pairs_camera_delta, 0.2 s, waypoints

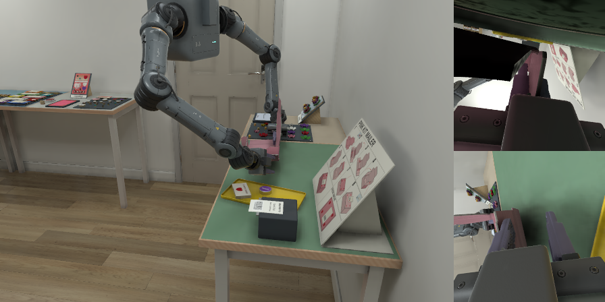R 169 53 1297, 58 14 80, -5 99 -14, 45. L 236 -45 1601, -17 61 -77, 98 6 -17, 7. Base. Camera 605, -1 -93 -37

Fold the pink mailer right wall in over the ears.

R: position x=+2 y=-7 z=+16 rotation rx=+0.3 ry=+2.8 rz=-0.4 grip=+1 | L: position x=-1 y=+9 z=-1 rotation rx=+3.7 ry=+0.3 rz=-0.8 grip=-7
